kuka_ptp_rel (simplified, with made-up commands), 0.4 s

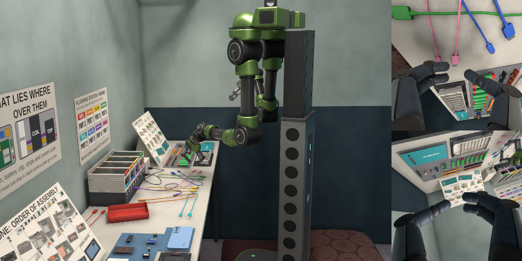R joints 56 3 131 27 -95 -136, 420 -454 346, 57 46 -68, -40 88 26, 19, tips 0 -19 130, 12 17 131, -12 18 130. L joints -30 -9 99 -22 -47 -133, 456 25 50, 12 -20 -97, 99 9 10, 24, tips 0 21 130, 12 -20 130, -12 -20 130. Torso joints 729. Base. Camera -522 1917 735, 44 -87 -23, -89 -45 -3

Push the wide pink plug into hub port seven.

R: GRIP(19.2)
L: PTP_REL {A1 0.25, A2 0.41, A3 -2.45, A4 -0.52, A5 1.98, A6 0.75}
